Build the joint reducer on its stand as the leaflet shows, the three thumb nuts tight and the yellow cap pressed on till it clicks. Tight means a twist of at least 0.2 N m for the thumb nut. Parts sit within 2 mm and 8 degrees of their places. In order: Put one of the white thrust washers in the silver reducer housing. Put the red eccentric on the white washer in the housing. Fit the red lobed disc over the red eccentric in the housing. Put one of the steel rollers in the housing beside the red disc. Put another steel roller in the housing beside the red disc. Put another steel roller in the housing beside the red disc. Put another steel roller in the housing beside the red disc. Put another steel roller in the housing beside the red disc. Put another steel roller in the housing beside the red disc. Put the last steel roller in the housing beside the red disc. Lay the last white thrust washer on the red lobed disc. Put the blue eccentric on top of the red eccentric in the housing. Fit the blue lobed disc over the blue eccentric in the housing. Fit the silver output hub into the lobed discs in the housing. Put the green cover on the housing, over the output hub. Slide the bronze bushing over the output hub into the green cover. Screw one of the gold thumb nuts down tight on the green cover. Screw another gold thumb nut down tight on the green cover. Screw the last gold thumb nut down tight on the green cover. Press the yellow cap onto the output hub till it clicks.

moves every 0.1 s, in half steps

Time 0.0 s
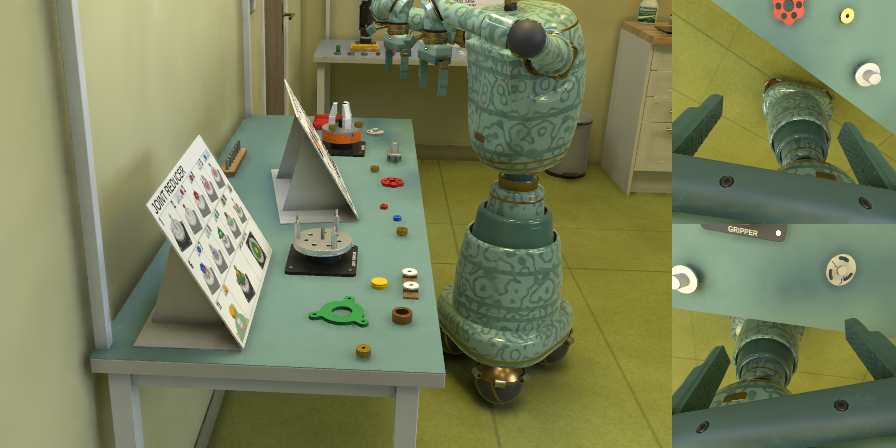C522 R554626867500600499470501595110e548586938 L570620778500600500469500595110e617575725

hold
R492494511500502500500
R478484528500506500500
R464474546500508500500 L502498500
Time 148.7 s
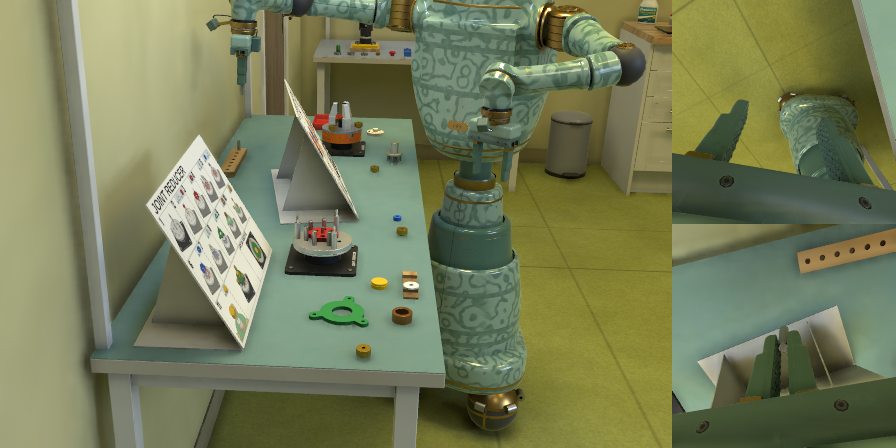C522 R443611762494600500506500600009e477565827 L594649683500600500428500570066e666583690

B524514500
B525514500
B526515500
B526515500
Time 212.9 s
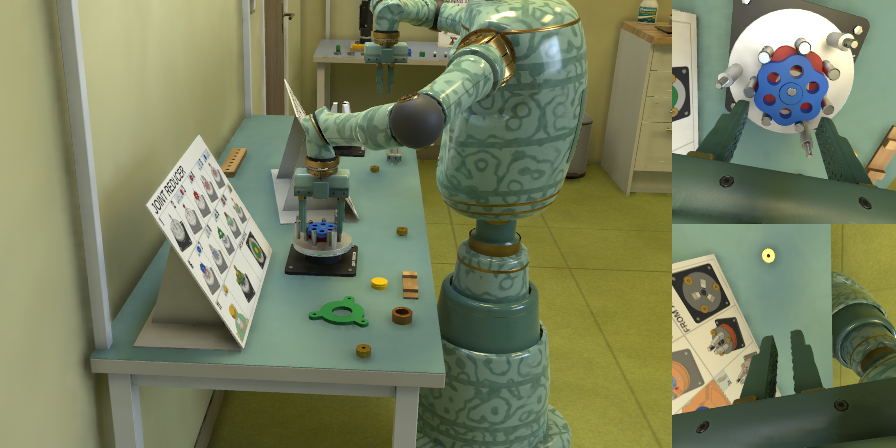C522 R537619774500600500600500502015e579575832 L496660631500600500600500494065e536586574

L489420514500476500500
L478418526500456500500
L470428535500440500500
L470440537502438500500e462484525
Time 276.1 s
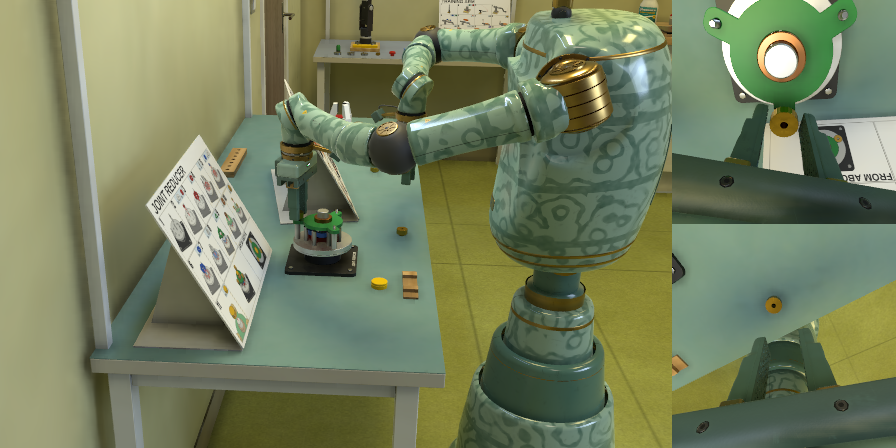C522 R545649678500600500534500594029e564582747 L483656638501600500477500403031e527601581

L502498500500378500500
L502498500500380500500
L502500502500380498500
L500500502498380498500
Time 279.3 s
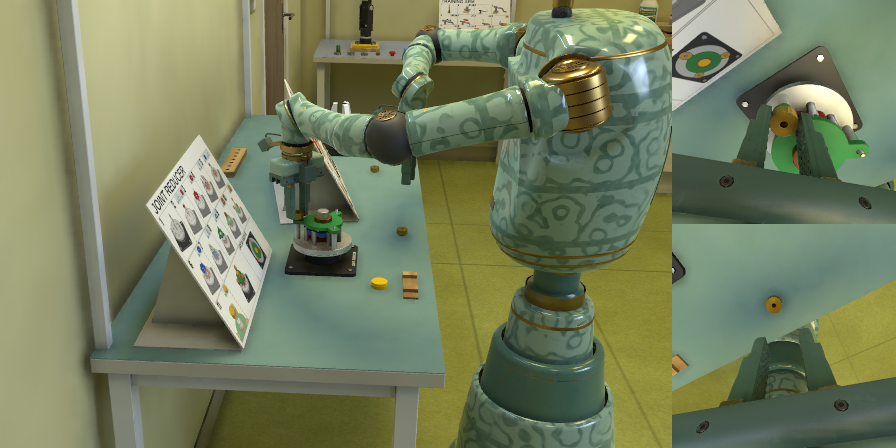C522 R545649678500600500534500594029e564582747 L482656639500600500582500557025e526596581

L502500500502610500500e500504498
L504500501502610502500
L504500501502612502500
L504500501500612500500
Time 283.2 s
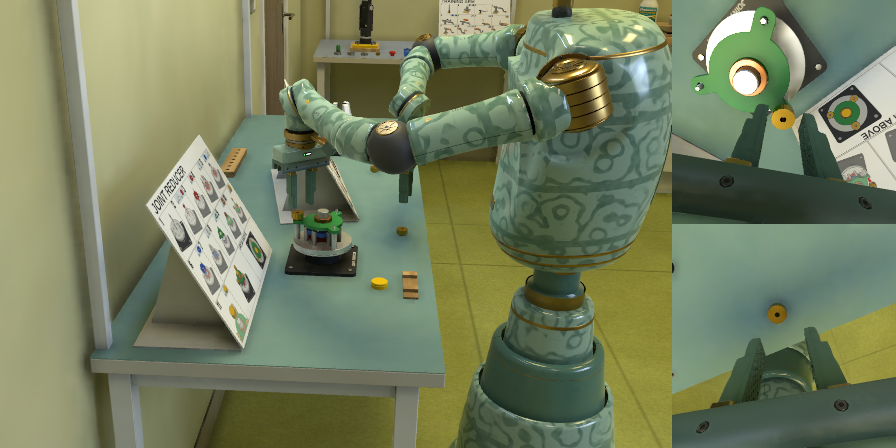C522 R543661677500600500527500596039e562589744 L485648635500600500419500442031e526599576

R495564493500490500500 L547494440500406498500
R497544495500494502500 L555500434500396498500
R498530498500496502500 L557500432498390498500
R500514498 L557500432499390496500
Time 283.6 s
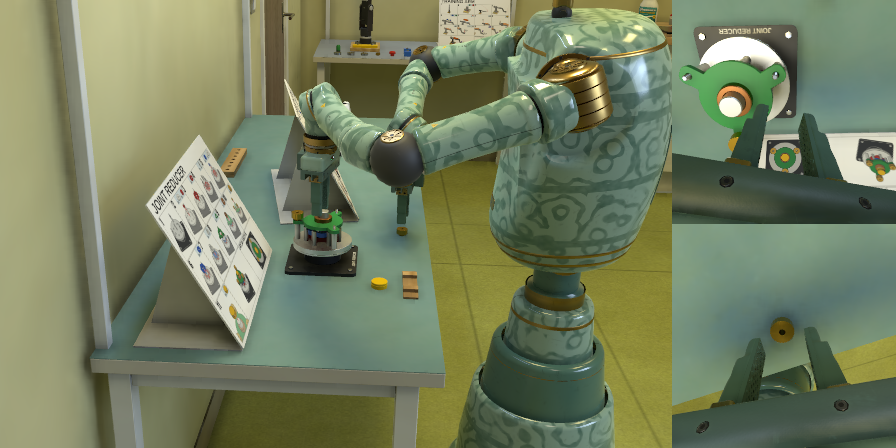C522 R542672675500600500521500598039e561594742 L496648622499600500479500402031e527598556

L557500432501392496500
L557500432500392498500
R500498500 L557500432498390498500
L557502432499388496500
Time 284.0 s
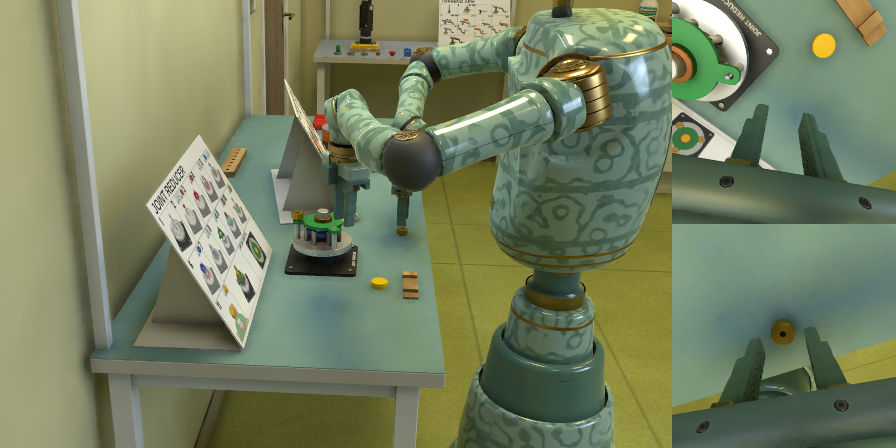C522 R542672675500600500521500598039e561594742 L508648608499600501555501417031e531593539

L557500432499390496500
L558500430499390496500
L558500430500390498500
L555500434500392498500
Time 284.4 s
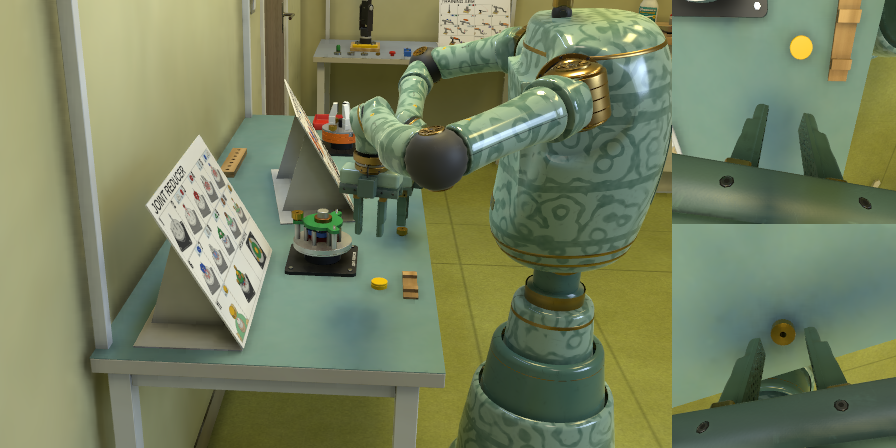C522 R542672675500600500521500598039e561594742 L519648593499600501598501482031e538587523

L554500436498394498500
L547502442498408498500
L538502453500426498500
L527502467500446498500
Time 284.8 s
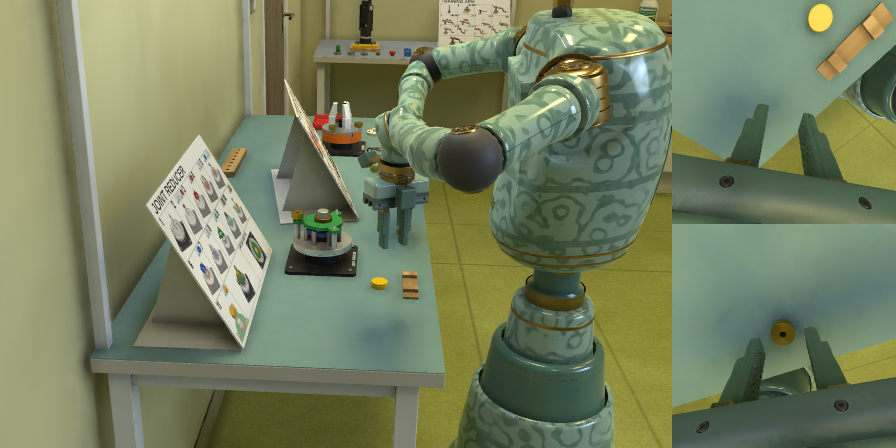C522 R542672675500600500521500598039e561594742 L529648581499600500588501547031e548584512

L519502479500466498500
L510502490498482498500
hold
L500500500500500500500
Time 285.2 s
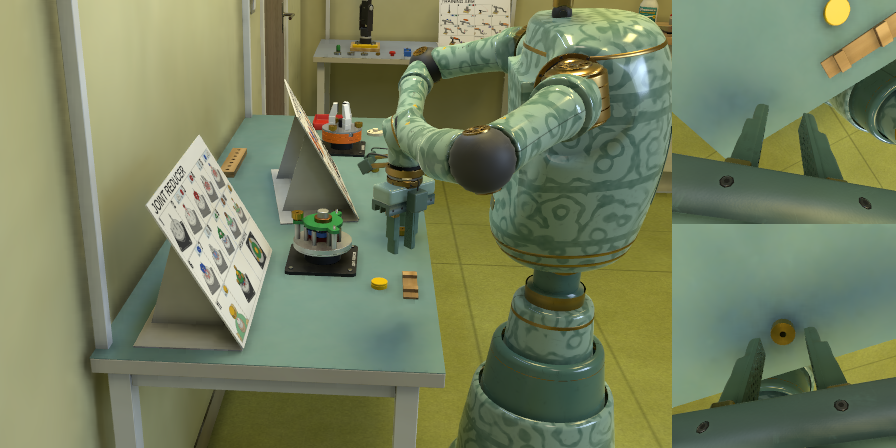C522 R542672675500600500521500598039e561594742 L532649579500600500579500561031e551583510

hold
hold
R502516498
R502532498
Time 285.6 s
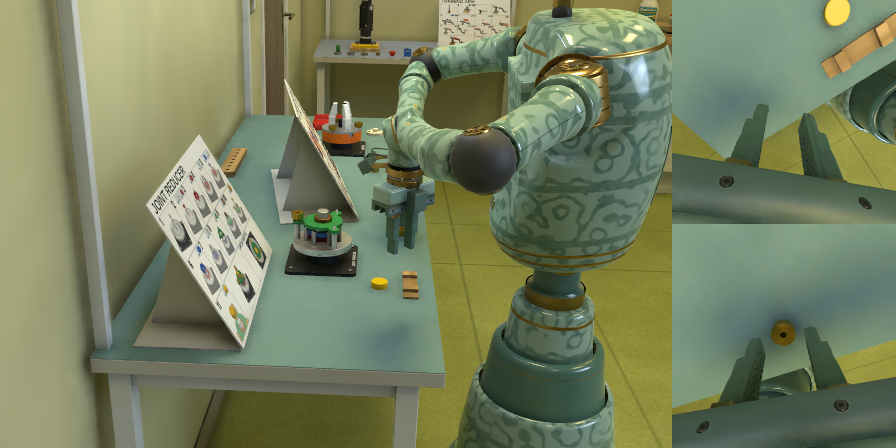C522 R542674675500600500521500598039e561595741 L532649579500600500579500561031e551583510

R502534498
R502524500
R502514500
hold
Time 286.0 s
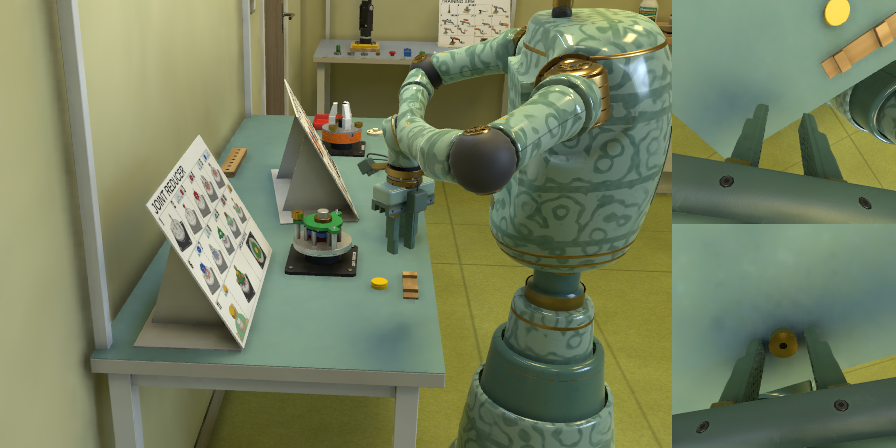C522 R542679675500600500521500598039e561598740 L532649579500600500579500561031e551583510

hold
hold
R500498500500500500461
hold
hold
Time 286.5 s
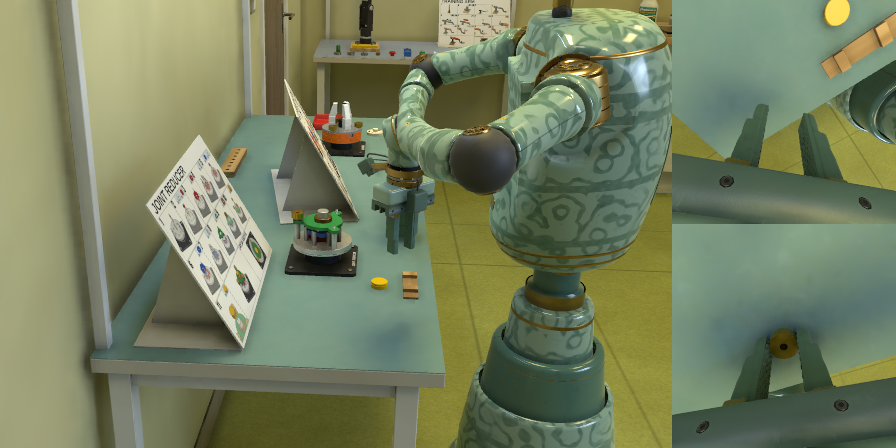C522 R542679675500600500521500598025e561598740 L532649579500600500579500561031e551583510

hold
R500486498
R497462495
R485434483500498500500
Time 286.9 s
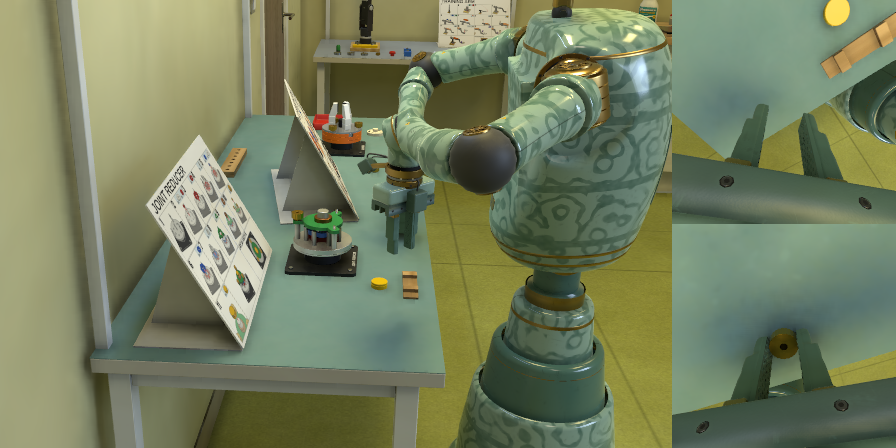C522 R542676675499600500521500598025e561596740 L532649579500600500579500561031e551583510

R467412460
R446414434500496500500
R429432411500492500500e437472421
R419450401500490500500e438482405
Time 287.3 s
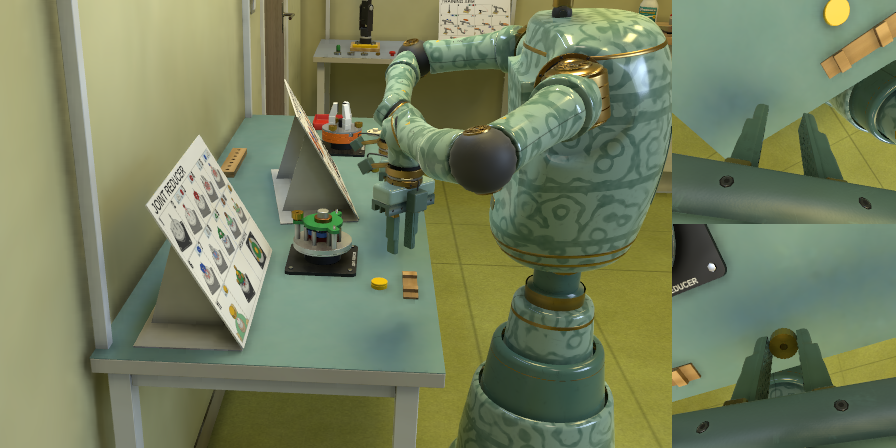C522 R532659662500600500518500598025e551588730 L532649579500600500579500561031e551583510

R414458396500492500500
R414462394498492502500
R416466394498492502500 L502498500
R421474402500492502500
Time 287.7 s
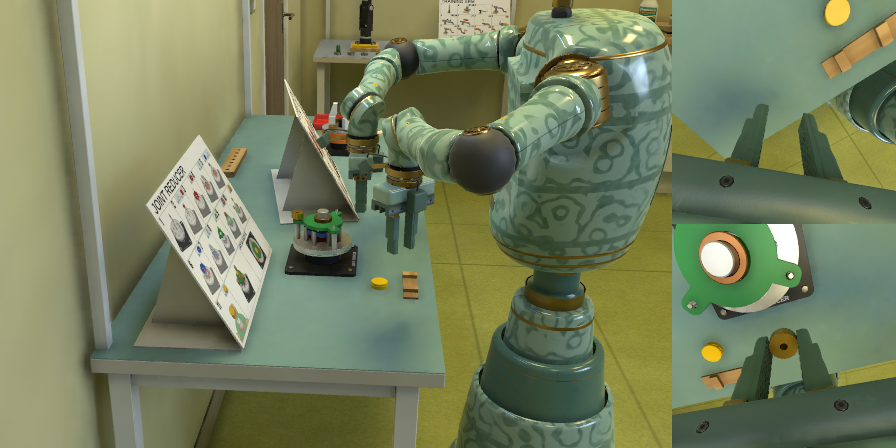C522 R514651640501600499511500599025e540584706 L532649579500600500579500561031e551583510

R432486416499494504500
R450500438497496504500
R469512465
R485514485500498502500
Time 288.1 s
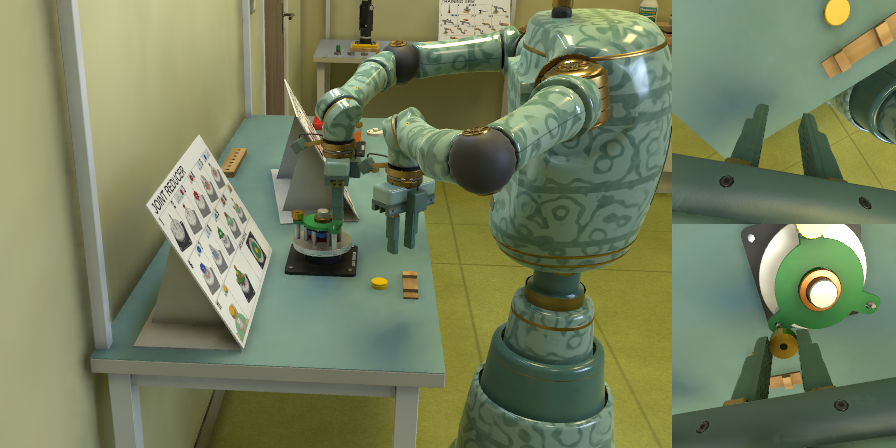C522 R503650626501600499508501600025e538583688 L532649579500600500579500561031e551583510

hold
R498502500
hold
hold
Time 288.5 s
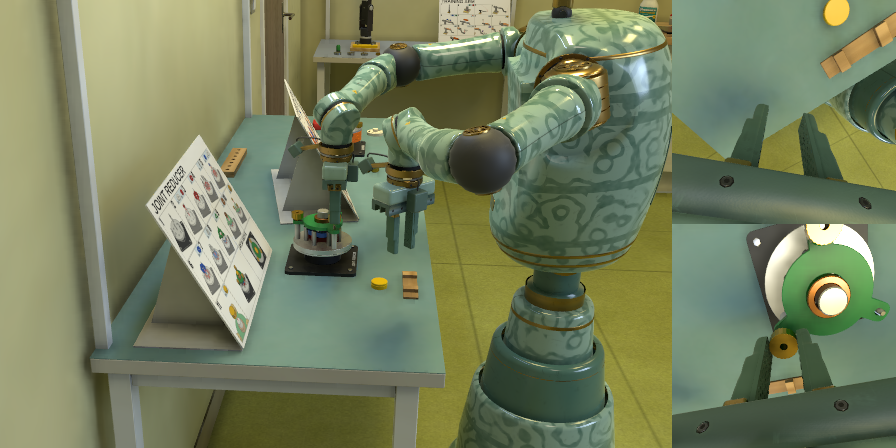C522 R502652625500600499508501600025e538584687 L532649579500600500579500561031e551583510

R502502502
R502506502502500500500
R502508500
R502506500
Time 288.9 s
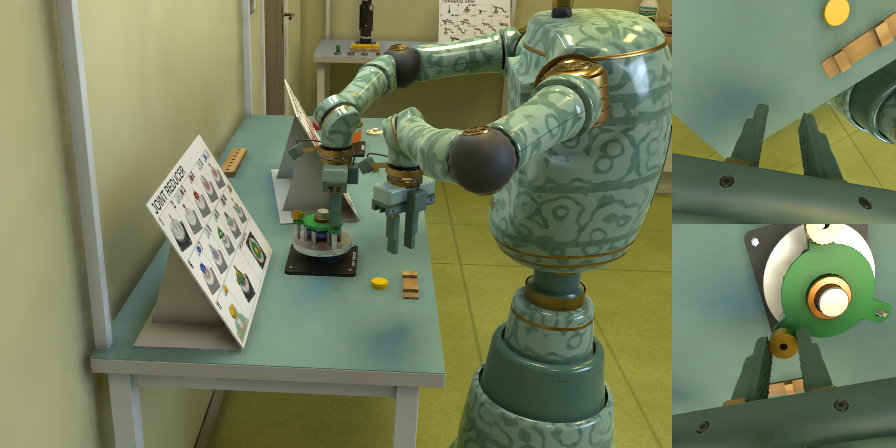C522 R503653625500600500507500600025e538585687 L532649579500600500579500561031e551583510

R500504502
R500504502
R498504502
R498504500
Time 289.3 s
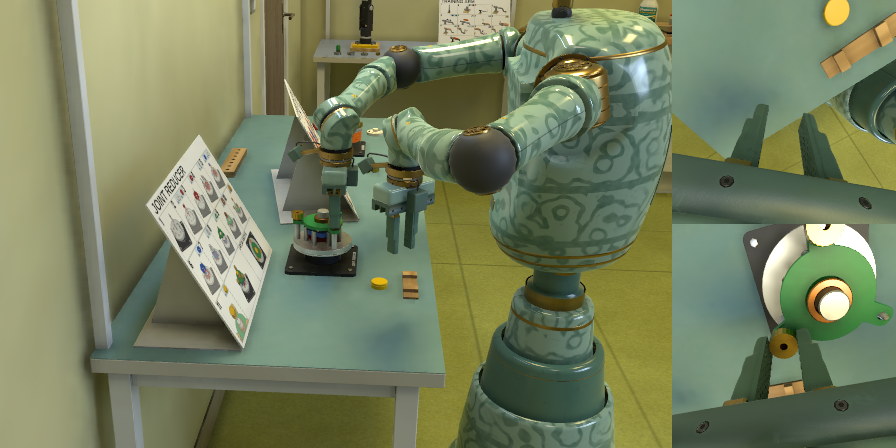C522 R502654625500600500507500600025e539585687 L532649579500600500579500561031e551583510

R498504500
R500506500
R500500500
hold
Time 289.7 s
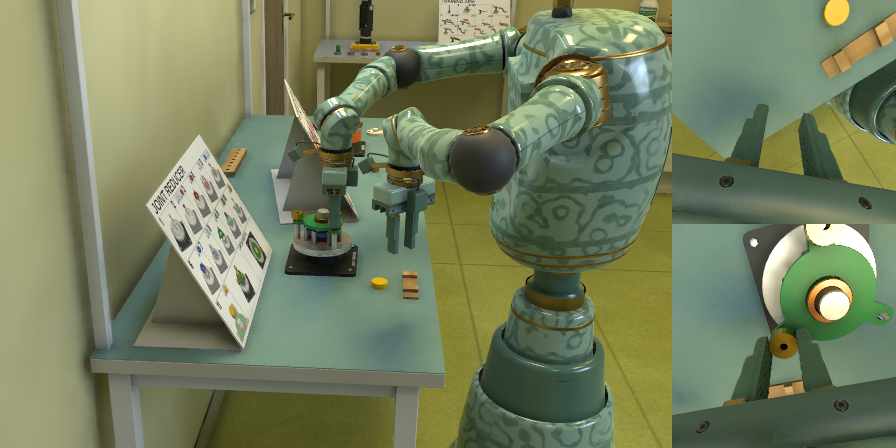C522 R502654625500600500508500600025e539585687 L532649579500600500579500561031e551583510

hold
hold
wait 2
R498500500500516502500
R498498500500530502500
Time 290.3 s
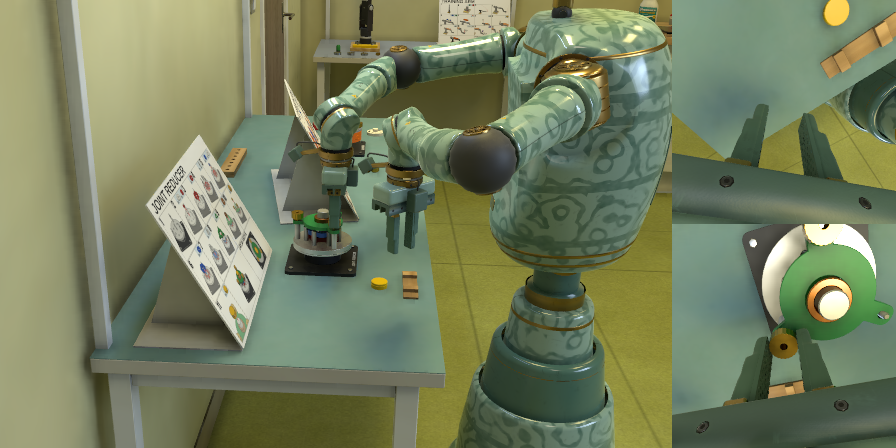C522 R502654625500600500512500599025e539585687 L532649579500600500579500561031e551583510

R498496500500530502500
R498494500500522500500
R498494500500512500500
hold
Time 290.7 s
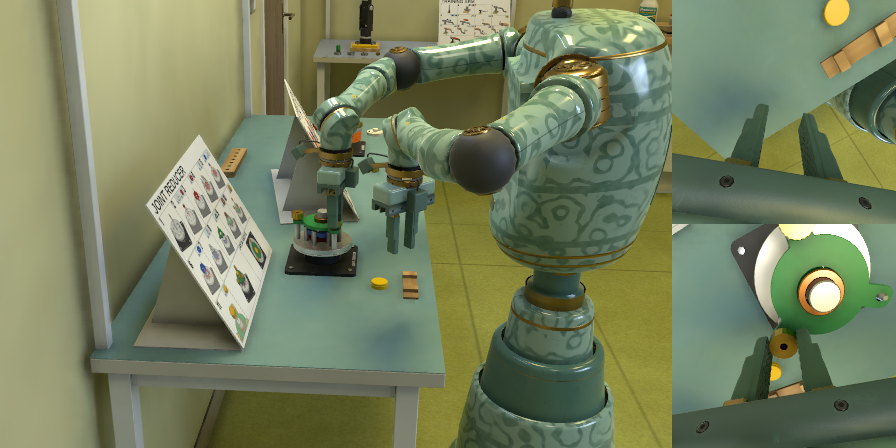C522 R502654625500600500528500596025e539586687 L532649579500600500579500561031e551583510

hold
R500496500500538502500
R500498500500578502500
R500498500500600502500
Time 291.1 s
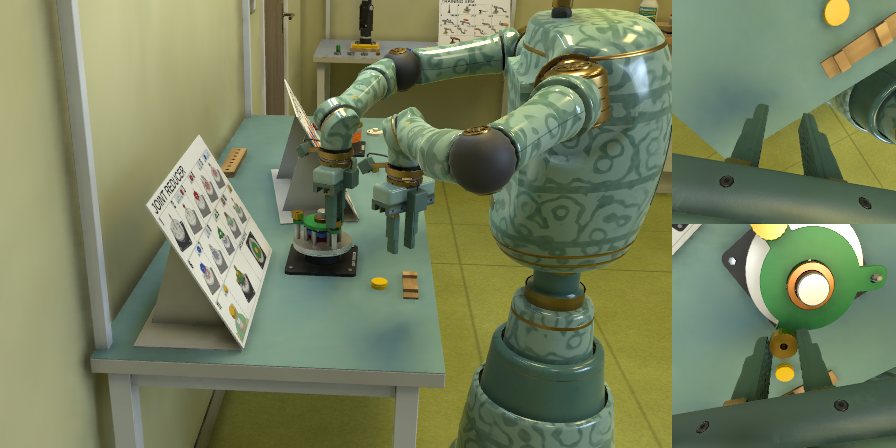C522 R502654625500600500553500585025e539587687 L532649579500600500579500561031e551583510

R500498500500610502500e504522501
R500498500500614502500
R500498500500612502500
R500498498500610502500
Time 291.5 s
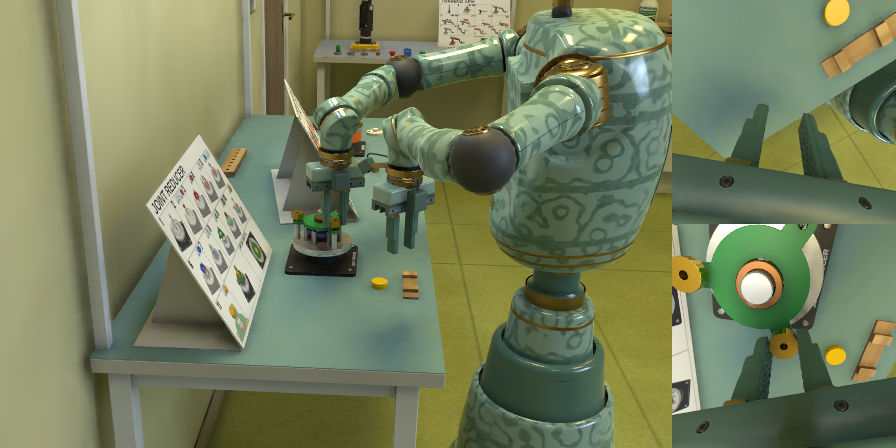C522 R502654625500600500598500520025e540591687 L532649579500600500579500561031e551583510

R500498498500612502500
R500498498500614502500e506526499
R500498500499614504500
R500498500499612504500e502510500
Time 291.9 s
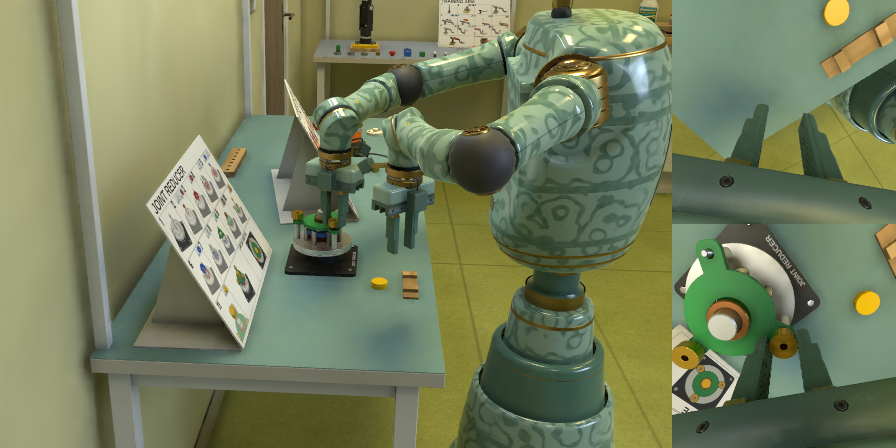C522 R502654625500600500581500441025e541596687 L532649579500600500579500561031e551583510

R502498498500612502500e500496500
R502498498500614502500
R502498498500614502500e500500500
R502498498500612502500e498496500
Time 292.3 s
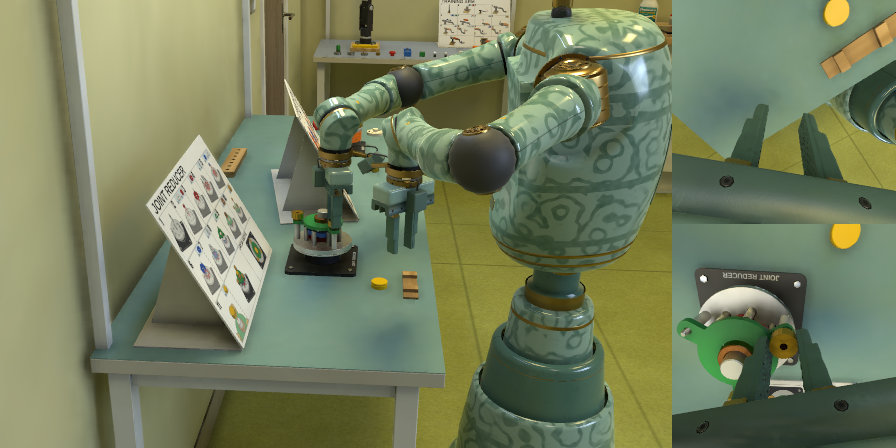C522 R502654625499600500511500401025e541596687 L532649579500600500579500561031e551583510

R502498498500614502500e498496498
R502498498500612500500e498496498
R502498498500612500500e498496498
R502498498500612502500
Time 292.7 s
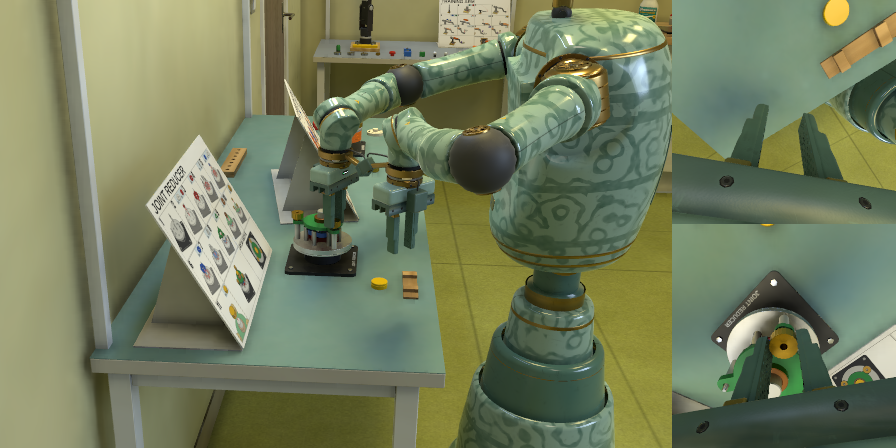C522 R502654626500600500434500425025e541595687 L532649579500600500579500561031e551583510

R502498498500614502500e498498498
R503498496500614502500
R503498496500612502500e500498498
R503498496498612502500
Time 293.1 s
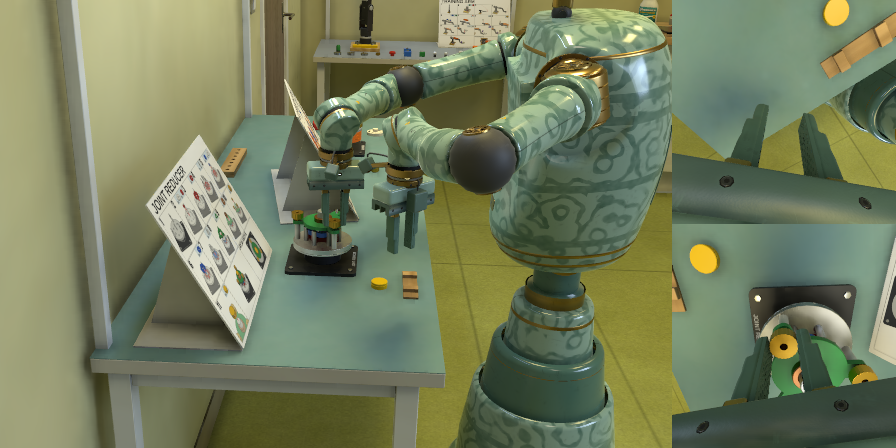C522 R502654626500600501400500498025e541595686 L532649579500600500579500561031e551583510

R501498496498614502500
R501498496498614502500
R501498496498606502500
R501498496500564502500
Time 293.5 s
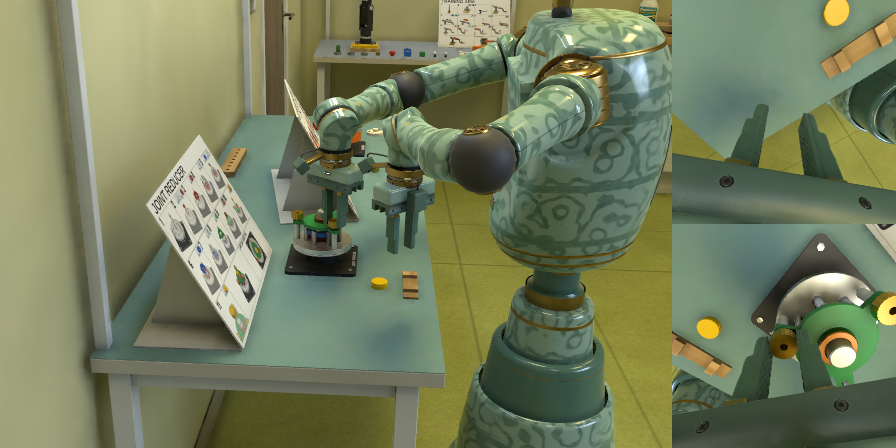C522 R502654626501600500431500572025e542599686 L532649579500600500579500561031e551583510

R501498496500524502500
hold
hold
R500498500500500500500
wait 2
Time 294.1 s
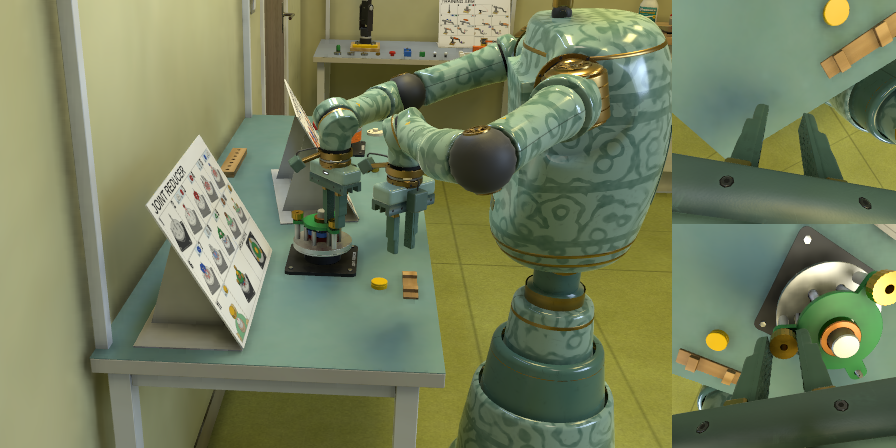C522 R502654626501600500439500579025e542600686 L532649579500600500579500561031e551583510

hold
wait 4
R500498500500492500510
R500498500500460500506
R502498500500424500500
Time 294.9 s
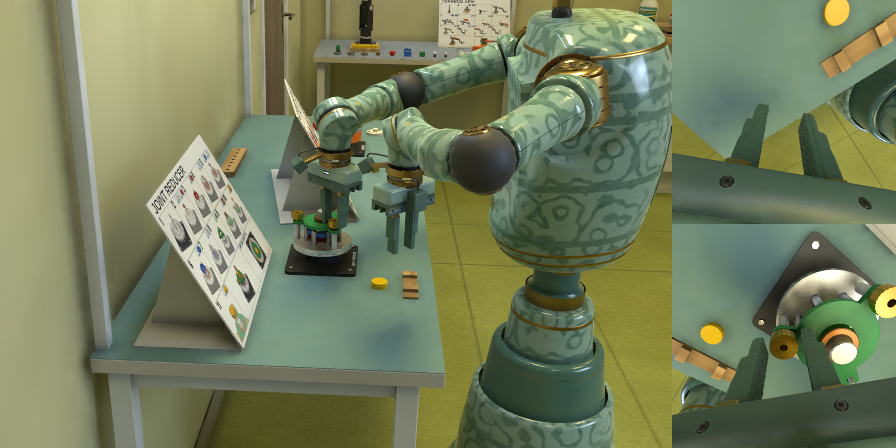C522 R502654625500600500425500566031e542599686 L532649579500600500579500561031e551583510

R502500500500402500500
R502500500500392498500
R502500500500388498500
R500498500500388498500
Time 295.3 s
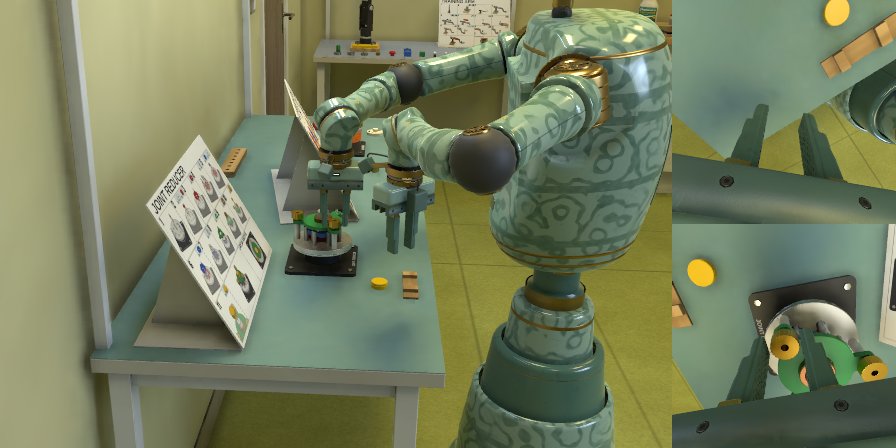C522 R502654625500600501400500492031e540594686 L532649579500600500579500561031e551583510

R500498500500388498500
R500498500498386498500
R500498500498386500500
R500498500500388500500
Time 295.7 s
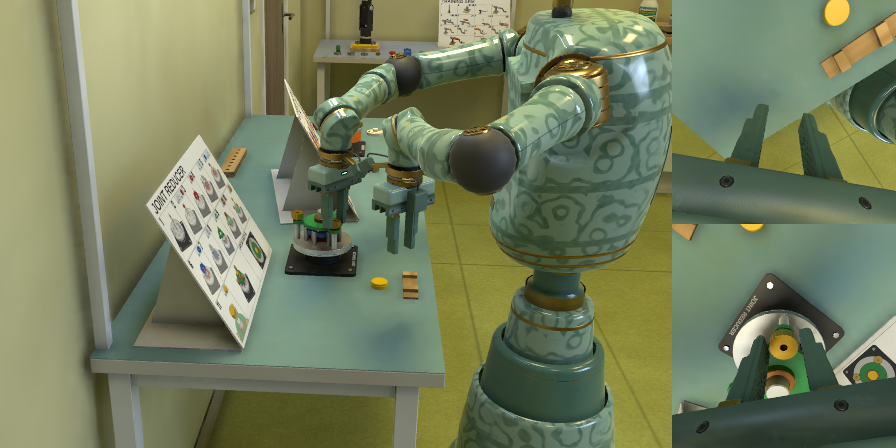C522 R502654625499600500439500421031e539590687 L532649579500600500579500561031e551583510

R500498500500386500500
R500500500500386498500e498488500
R500500502500388498500
R502498500500388498500
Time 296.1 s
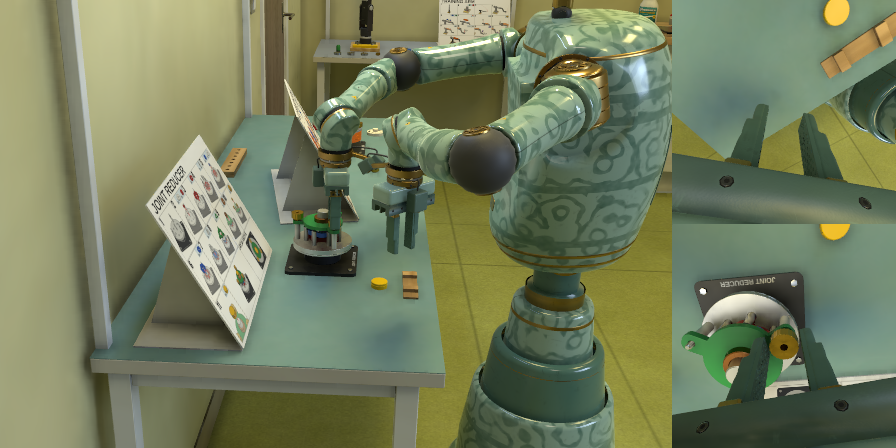C522 R502654625500600500517500401031e539586686 L532649579500600500579500561031e551583510

R502498500500386500500
R502500500500388500500
R500498500500388498500
R500498498500386498500
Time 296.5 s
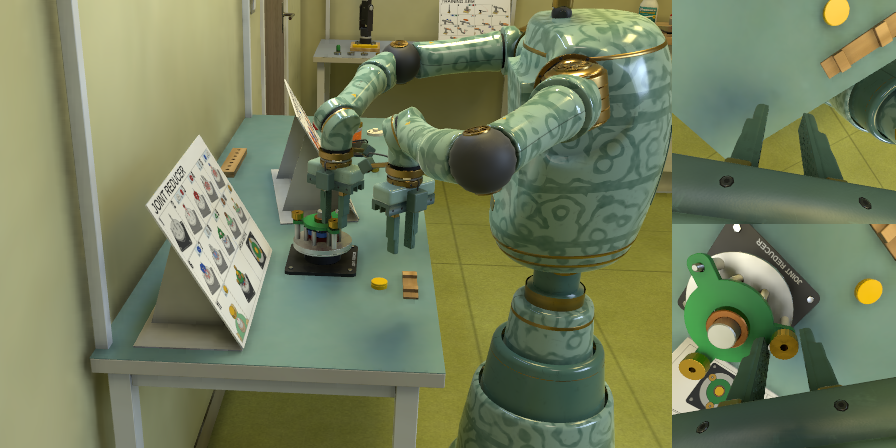C522 R502654625500600500584500446031e538582686 L532649579500600500579500561031e551583510

R500498500498388498500
R502498500498386498500
R502498500500388498500
R502500500500388500500
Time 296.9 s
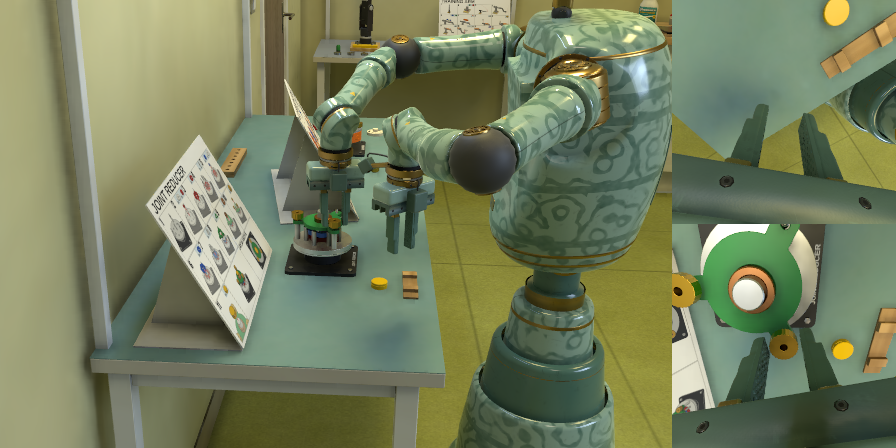C522 R502654625500600500596500526031e538579685 L532649579500600500579500561031e551583510

R500500500500388500500e500496498
R502500500500388498500
R502498500500388498500
R500498500500386498500
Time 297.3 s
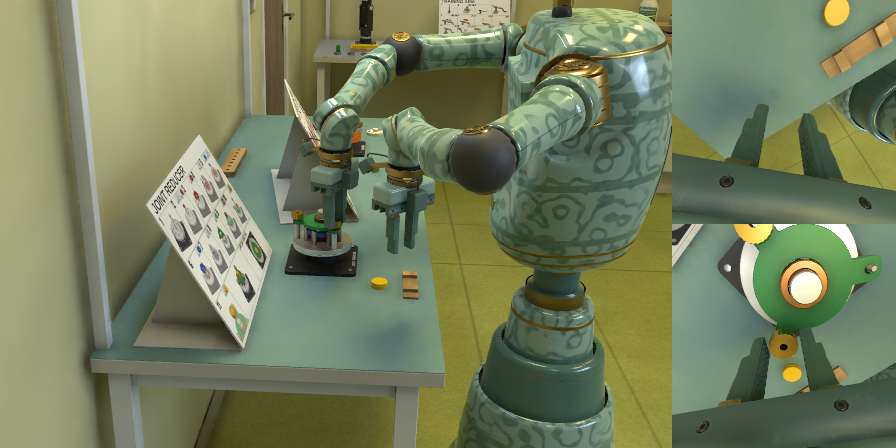C522 R502654625500600500546500589031e538578685 L532649579500600500579500561031e551583510

R500498500500388498500
R502498500500394498500
R502500502500432500500
R500500500500474500500
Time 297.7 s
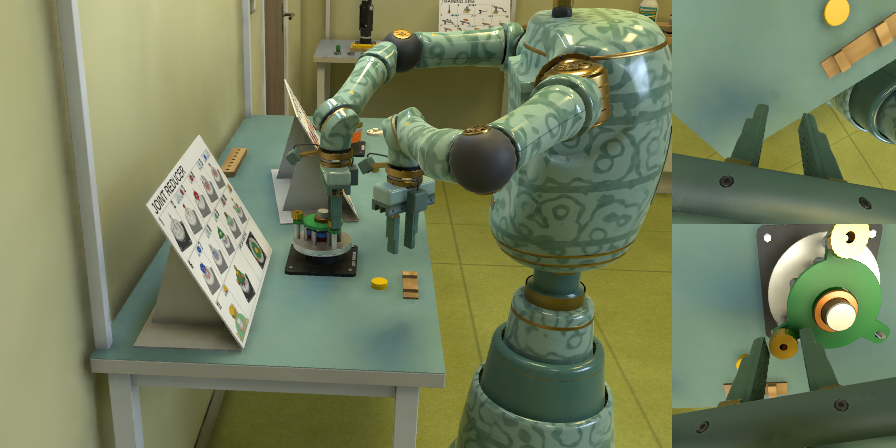C522 R502654625500600500486500599031e538576684 L532649579500600500579500561031e551583510

R500498500
hold
R502498500500508500469
R502500500500540500500
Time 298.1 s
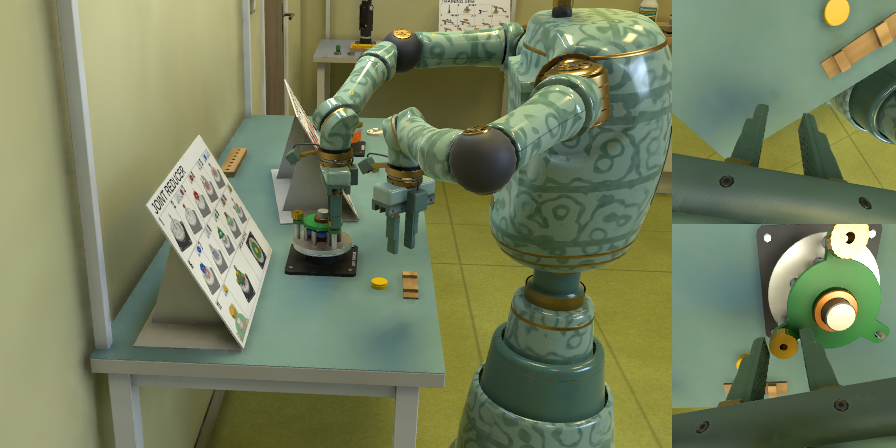C522 R502654625501600500491500600025e538576684 L532649579500600500579500561031e551583510

R502500500500576502500
R502500500500600502500
R500500500500608502500
R502500500500612502500e500516508
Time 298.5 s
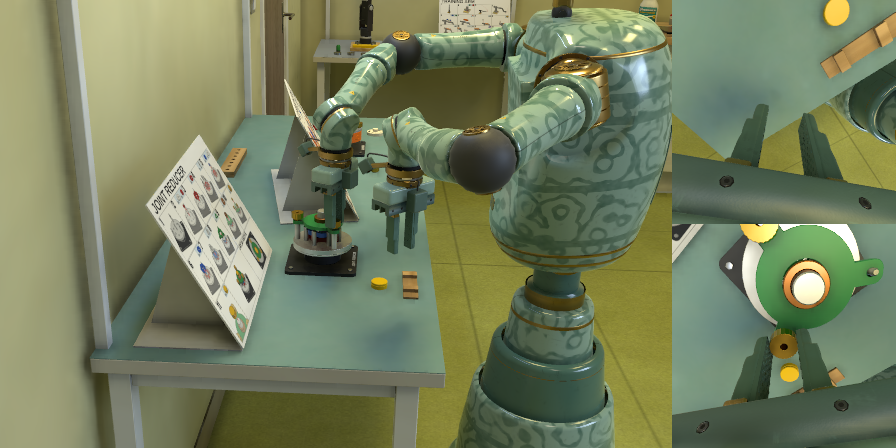C522 R502654625500600500560500580025e538577684 L532649579500600500579500561031e551583510

R502500500500614502500
R502500500500612502500
R502500500498612502500
R502500500500612502500
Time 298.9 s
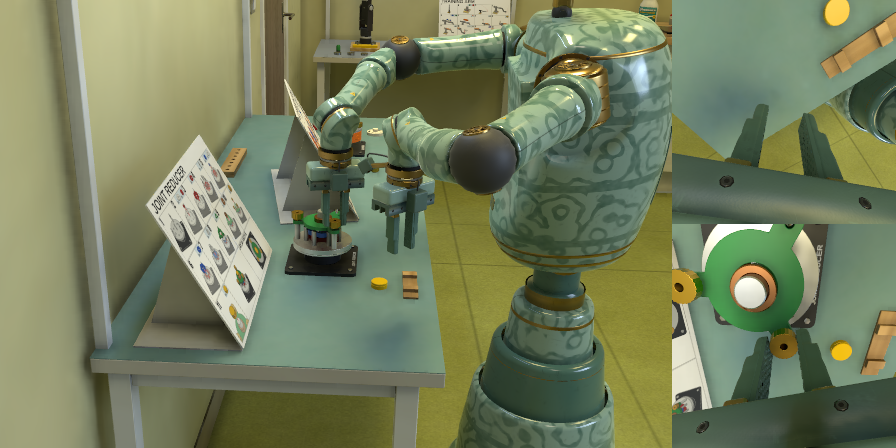C522 R502654625500600499600500509025e538580685 L532649579500600500579500561031e551583510

R502500500500612502500
R502500500500612502500
R502500500500614502500
R502500500500614502500
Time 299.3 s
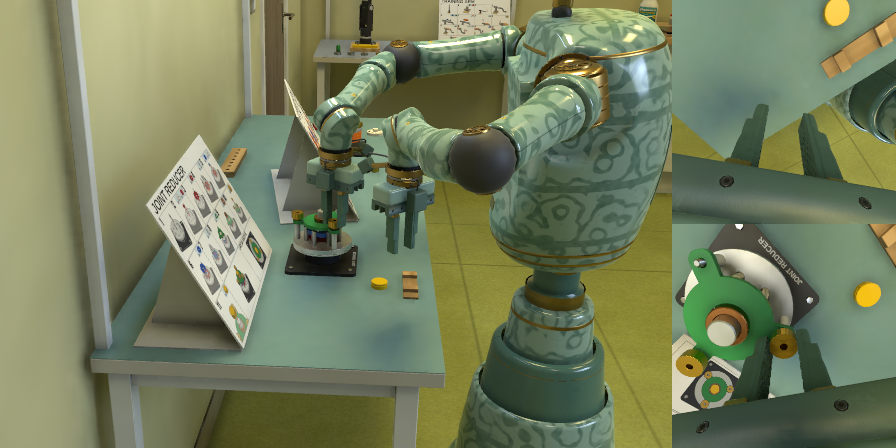C522 R502654625500600499574500433025e538582686 L532649579500600500579500561031e551583510

R502500500500614502500
R502500500502612502500e502522500
R502500500502612500500
R502500500500614500500
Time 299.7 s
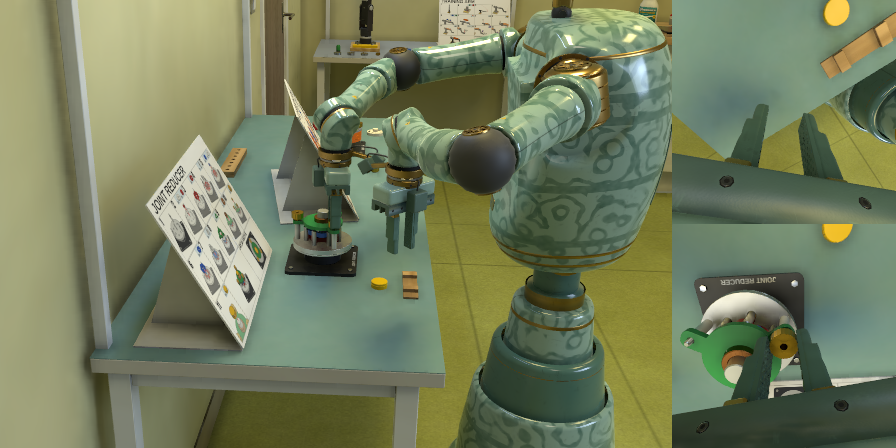C522 R502654625500600500500500400025e539586687 L532649579500600500579500561031e551583510

R502500500500612502500
R502500500500614502500
R502500500500612502500
R502500500500612500500
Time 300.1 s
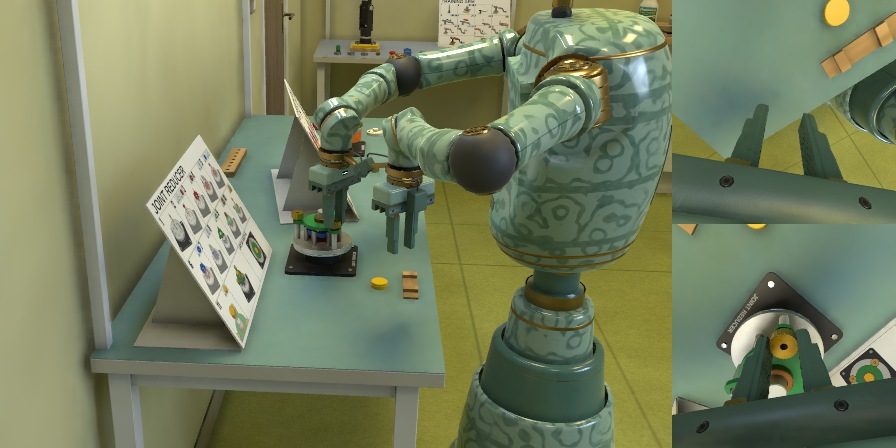C522 R502654625500600500427500432025e539590687 L532649579500600500579500561031e551583510

R502500500500614500500
R502500500500614502500
R502500498500614502500
R502500498500612502500
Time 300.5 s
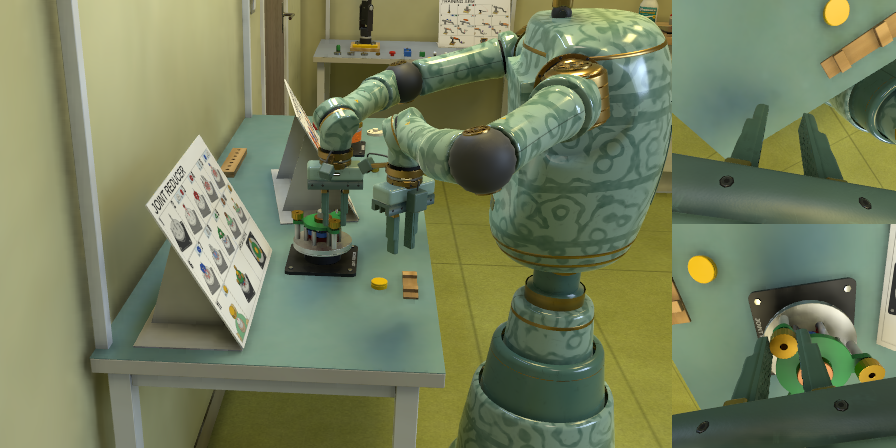C522 R502654626500600501400500510025e540593687 L532649579500600500579500561031e551583510

R502500498500612502500
R502500498500612502500e509530498
R502500498500606502500
R502500498500566502500
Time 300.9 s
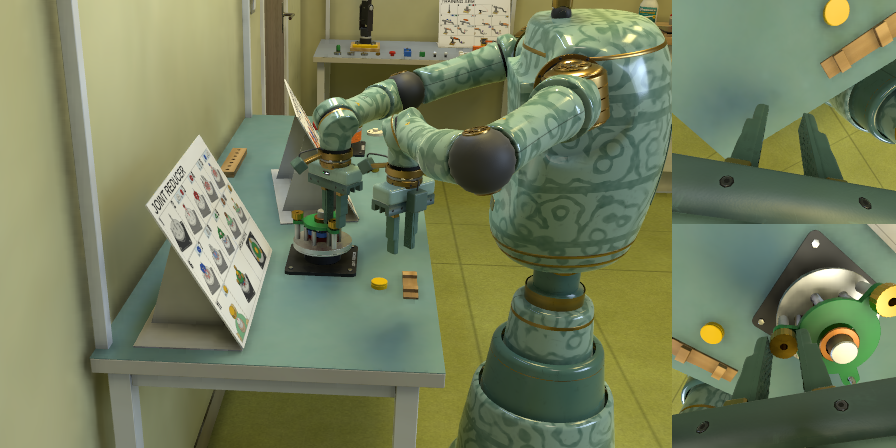C522 R502654626501600500435500576025e542599686 L532649579500600500579500561031e551583510

hold
R502500498500504500500
hold
hold
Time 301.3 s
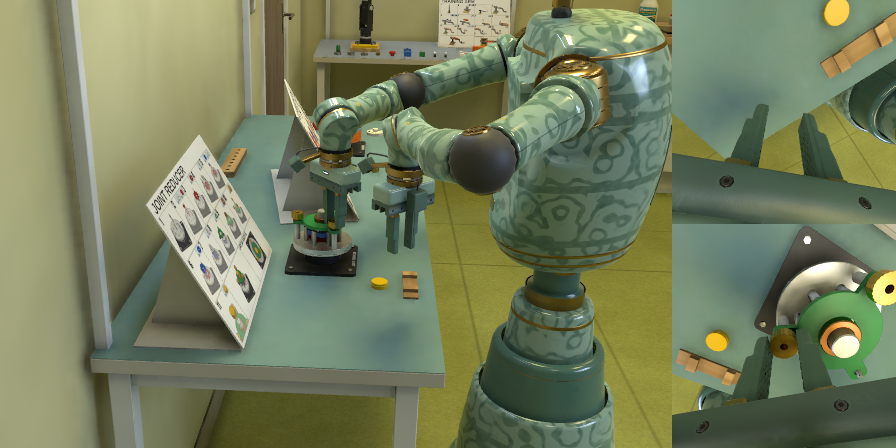C522 R502654626501600500439500580025e542599686 L532649579500600500579500561031e551583510

R502500500500460500510
R502500500500420500506
R500500502500396500500
R500498502500386498500
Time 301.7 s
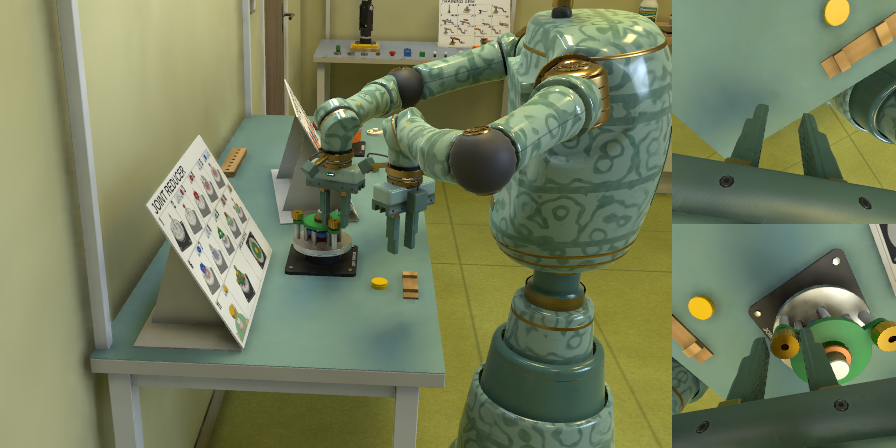C522 R502655626500600501405500532031e541597687 L532649579500600500579500561031e551583510

R500498500500380498500
R500498500500378498500
R502498500500380498500
R500498500500380498500
